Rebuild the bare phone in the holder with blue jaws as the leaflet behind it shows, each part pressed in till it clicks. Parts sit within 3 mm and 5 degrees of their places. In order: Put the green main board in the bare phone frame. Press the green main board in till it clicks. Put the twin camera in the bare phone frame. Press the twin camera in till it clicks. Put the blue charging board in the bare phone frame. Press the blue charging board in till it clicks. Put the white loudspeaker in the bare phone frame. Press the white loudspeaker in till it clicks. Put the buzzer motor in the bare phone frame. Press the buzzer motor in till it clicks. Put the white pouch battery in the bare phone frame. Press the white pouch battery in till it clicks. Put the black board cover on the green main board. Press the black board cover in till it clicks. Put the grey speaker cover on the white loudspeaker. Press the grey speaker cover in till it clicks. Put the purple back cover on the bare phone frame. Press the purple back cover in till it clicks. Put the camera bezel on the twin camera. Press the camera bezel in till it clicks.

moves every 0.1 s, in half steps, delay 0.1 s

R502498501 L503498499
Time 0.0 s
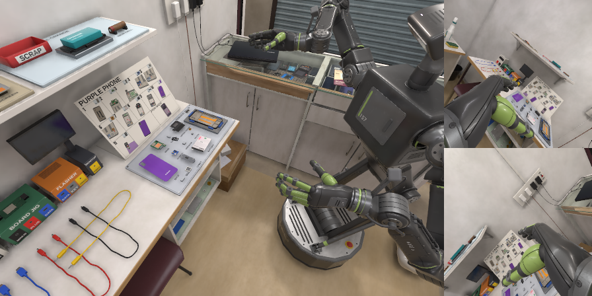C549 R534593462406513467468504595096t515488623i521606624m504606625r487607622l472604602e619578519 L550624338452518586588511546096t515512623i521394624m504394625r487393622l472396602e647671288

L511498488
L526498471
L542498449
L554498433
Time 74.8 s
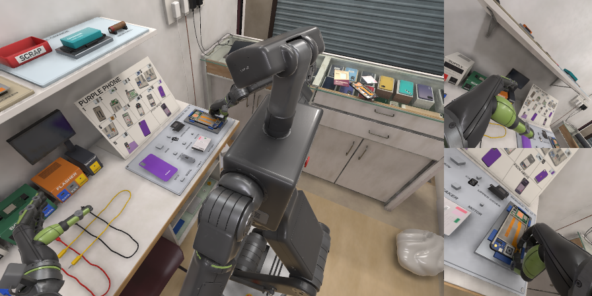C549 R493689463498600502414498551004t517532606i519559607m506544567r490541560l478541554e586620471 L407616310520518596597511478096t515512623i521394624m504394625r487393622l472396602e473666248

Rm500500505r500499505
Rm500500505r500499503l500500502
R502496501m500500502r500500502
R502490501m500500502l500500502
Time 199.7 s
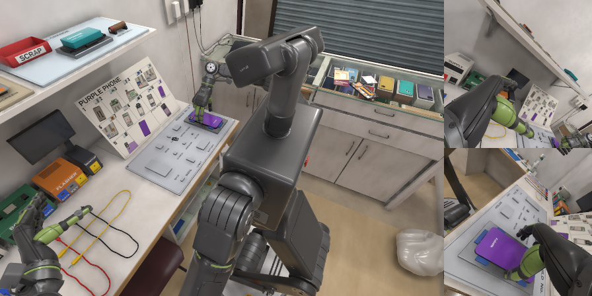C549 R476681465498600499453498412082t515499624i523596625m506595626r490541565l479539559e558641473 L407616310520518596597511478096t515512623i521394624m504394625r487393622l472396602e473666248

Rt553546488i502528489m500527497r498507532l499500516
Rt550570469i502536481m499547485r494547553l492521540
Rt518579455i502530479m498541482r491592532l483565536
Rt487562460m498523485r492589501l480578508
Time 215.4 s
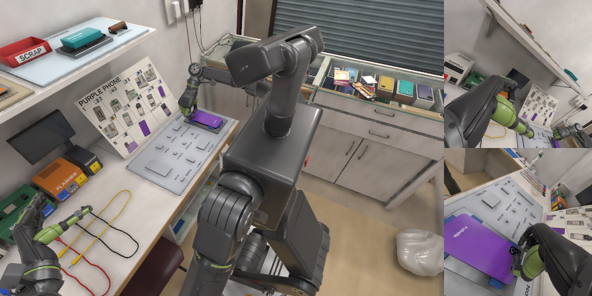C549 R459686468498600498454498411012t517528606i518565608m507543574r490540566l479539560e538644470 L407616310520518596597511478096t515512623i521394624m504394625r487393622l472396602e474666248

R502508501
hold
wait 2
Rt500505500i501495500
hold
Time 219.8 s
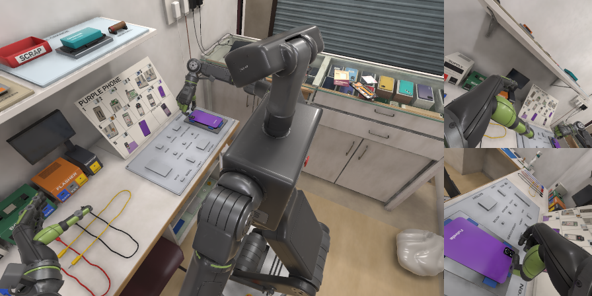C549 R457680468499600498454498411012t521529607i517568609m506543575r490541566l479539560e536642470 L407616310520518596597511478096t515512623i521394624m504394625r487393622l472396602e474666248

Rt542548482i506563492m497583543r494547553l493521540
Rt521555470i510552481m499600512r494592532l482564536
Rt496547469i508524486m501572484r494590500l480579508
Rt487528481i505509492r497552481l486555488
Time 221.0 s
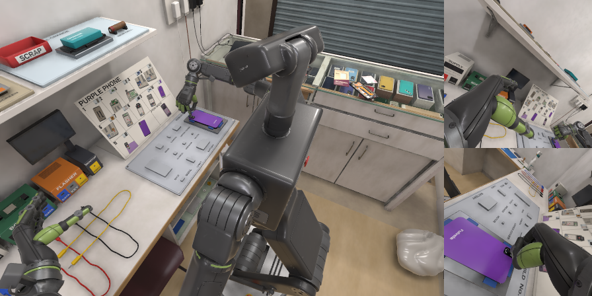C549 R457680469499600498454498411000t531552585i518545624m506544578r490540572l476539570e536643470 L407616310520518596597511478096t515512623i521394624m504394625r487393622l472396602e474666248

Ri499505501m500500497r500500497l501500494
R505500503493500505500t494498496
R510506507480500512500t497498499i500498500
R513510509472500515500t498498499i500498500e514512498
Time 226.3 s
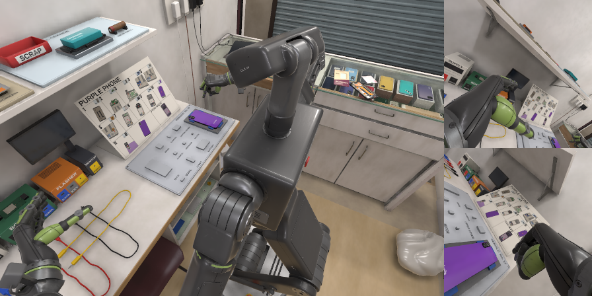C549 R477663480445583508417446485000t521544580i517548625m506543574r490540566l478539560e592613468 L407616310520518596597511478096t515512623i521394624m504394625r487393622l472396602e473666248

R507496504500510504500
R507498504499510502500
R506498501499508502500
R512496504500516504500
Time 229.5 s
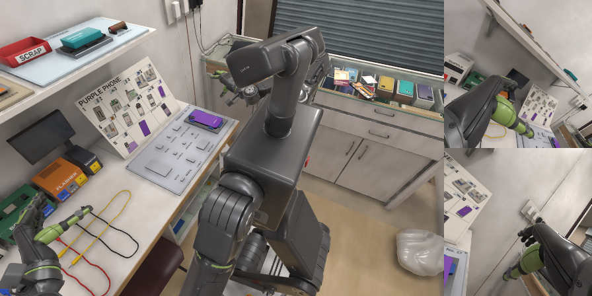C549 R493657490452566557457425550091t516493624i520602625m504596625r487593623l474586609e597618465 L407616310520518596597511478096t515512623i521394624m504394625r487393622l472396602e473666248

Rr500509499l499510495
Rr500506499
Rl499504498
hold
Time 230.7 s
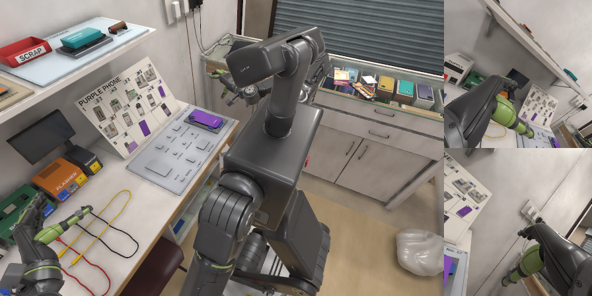C549 R493657490452566557457425550096t515488623i521602625m504606625r487607622l472604602e597618465 L407616310520518596597511478096t515512623i521394624m504394625r487393622l472396602e473666248

done
